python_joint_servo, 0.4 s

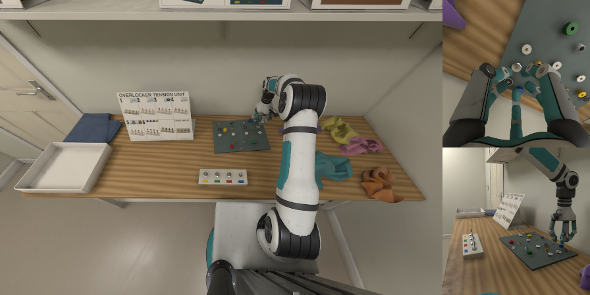R joints 3 50 71 0 59 -73, 722 -34 87, 0 0 -100, 34 94 0, 35, tips 0 -25 147, 24 -8 147, 15 20 147, -15 21 147, -24 -8 147. Torso joints 668. Camera 15 190 782, 56 3 -83, 5 -100 0
arm.servo_j([0.054, 0.866, 1.243, 0.003, 1.032, -1.276])
arm.gripper.move(0.035)
arm.move_thumb(0.000, -0.025, 0.147)
arm.move_index(0.024, -0.008, 0.147)
arm.move_middle(0.015, 0.020, 0.147)
arm.move_ring(-0.015, 0.021, 0.147)
arm.move_little(-0.024, -0.008, 0.147)
torso.move(0.668)

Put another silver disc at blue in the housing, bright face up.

arm.servo_j([0.053, 0.900, 1.245, 0.003, 0.996, -1.275])
arm.gripper.move(0.034)
arm.move_middle(0.014, 0.020, 0.147)
